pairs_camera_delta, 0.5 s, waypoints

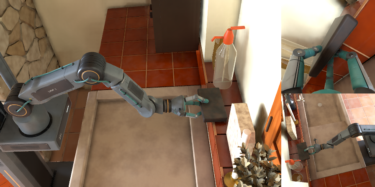R 284 53 1284, 100 -2 -3, 4 68 73, 20, tips 0 -26 146, 6 12 141, -7 12 141. Camera 2044, -11 -67 -73

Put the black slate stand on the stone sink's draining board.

position x=-75 y=-14 z=-12 rotation rx=+0.0 ry=-0.6 rz=-0.1 grip=-15 thumb thumb_x=+0 thumb_y=+23 thumb_z=-11 index index_x=-12 index_y=-15 index_z=-11 middle middle_x=+12 middle_y=-15 middle_z=-11
